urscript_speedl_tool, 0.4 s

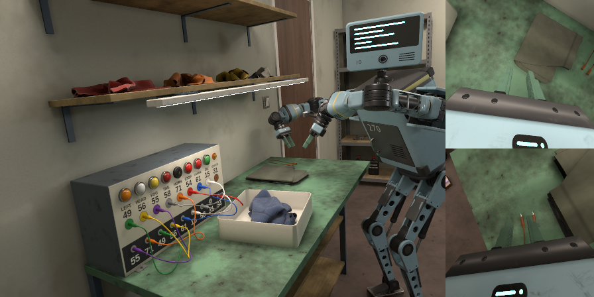R 389 437 1974, 38 82 -42, -74 0 -67, 30. L 381 349 1558, -54 82 18, 32 -1 95, 30. Base. Camera 560, -2 20 98, 99 10 0

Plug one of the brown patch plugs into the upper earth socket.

speedl(in_tool([-0.034, 0.041, -0.009, 0.00, 0.00, 0.00]), a=5) # right
rq_move(186) # right
speedl(in_tool([0.000, 0.000, 0.000, 0.00, 0.00, 0.00]), a=5) # left
rq_move(186) # left
set_base([0.000, 0.000, 0.000])
